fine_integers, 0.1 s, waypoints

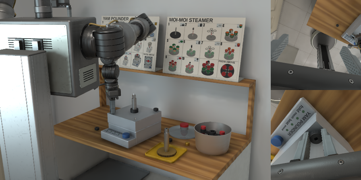R 468 -48 141, 0 0 -100, 79 61 0, 24. L 560 297 589, 0 0 -100, 0 -100 0, 110. Camera -965 -808 703, 88 39 -27, 39 -92 -3
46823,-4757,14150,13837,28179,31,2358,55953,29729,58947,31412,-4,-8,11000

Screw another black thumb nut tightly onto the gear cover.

46821,-4815,14216,19079,24929,18,0,55891,29630,58989,31414,-23,-3,11000
